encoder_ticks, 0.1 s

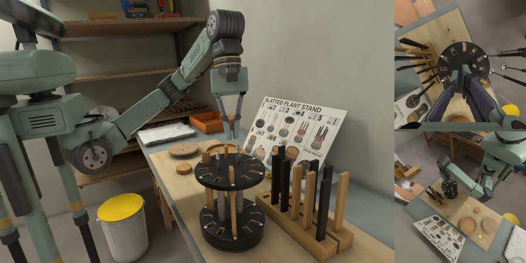R joints -29 111 60 97 57 104 26, 603 -225 1097, -7 -20 -98, -95 31 0, 6. Torso joints 611. Base. Camera 398 -700 1272, 23 92 -31, 96 -27 -9
1720,3308,2734,3150,2701,3232,2348,6,611,0,0,2048

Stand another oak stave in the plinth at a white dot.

1779,3354,2791,3136,2725,3255,2327,8,610,0,0,2048
